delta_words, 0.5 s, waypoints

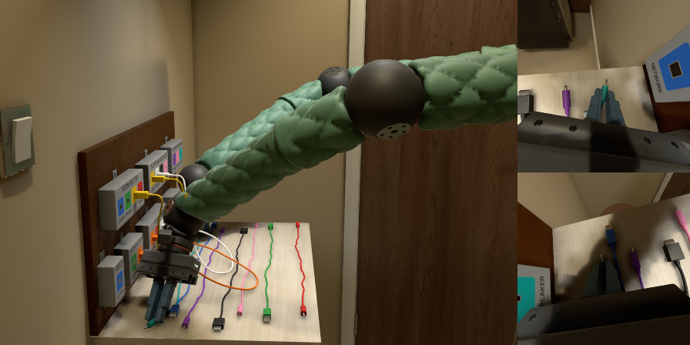R -161 484 1572, 3 80 60, 100 0 -5, 9. L -199 484 1006, -22 80 -56, -93 0 37, 10. Base. Camera 1300, 0 20 98, 100 0 0

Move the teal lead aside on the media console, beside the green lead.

R right 28 up 107 near 8 ccw 1 close 9 L right 30 up 106 away 4 tipaway 0 close 10 B500500500
